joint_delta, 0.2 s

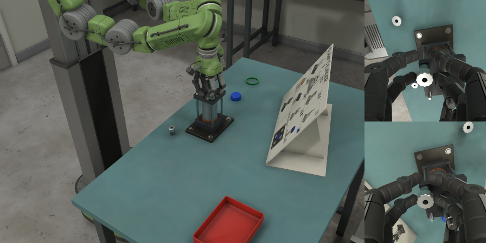R joints -16 23 43 45 124 143 -30, 597 -54 189, 0 0 -100, -98 18 0, 6, tips 18 -12 144, 18 10 143, -18 18 146, -18 -19 145. L joints -19 4 67 40 123 143 -48, 540 45 190, 0 0 -100, 98 -19 0, 14, tips 19 15 147, 18 -15 146, -18 -20 147, -18 19 148. Torso joints 832. Base. Camera 1219 -993 935, -49 62 -61, 81 59 -5

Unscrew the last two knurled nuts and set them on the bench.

R502512521448530463282494t500512494i500481490m500472487r500527488 L496492471556463546712486t500486494i500519492m500522491r500476490 B500500500
